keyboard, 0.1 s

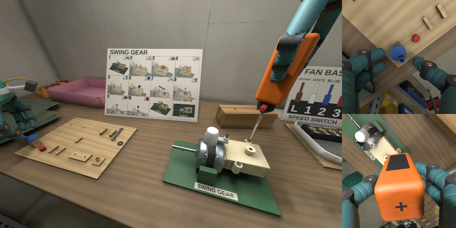R 194 41 206, 0 100 3, 79 -2 61, 35, tips 0 -25 144, 12 26 146, -12 28 146. L -426 213 254, 0 100 0, 52 0 -86, 40, tips 0 29 145, 12 -28 147, -12 -28 147. Base. Head 5 32. Camera 288, 0 53 85, 100 0 0

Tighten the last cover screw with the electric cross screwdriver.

R> x15
